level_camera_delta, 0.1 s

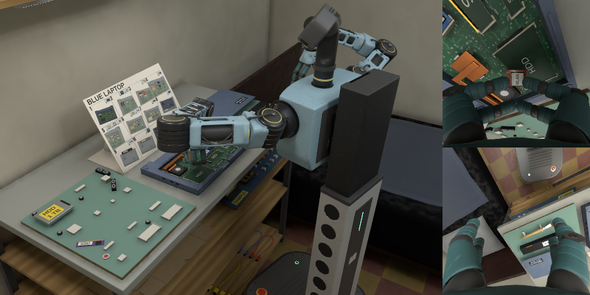R 351 697 1618, 0 100 0, -84 0 -54, 112, tips 19 -66 131, 19 66 131, -19 66 131, -19 -66 131. L -110 875 1275, -20 98 -10, 39 -1 -92, 16, tips 19 15 109, 19 -16 109, -19 -8 105, -19 8 105. Base. Camera 1740, 0 53 85, 100 0 0

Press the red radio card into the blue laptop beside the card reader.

R500500500500500500500r500500500 L537501585502466500485t500494497i500509494m500500501r500500501
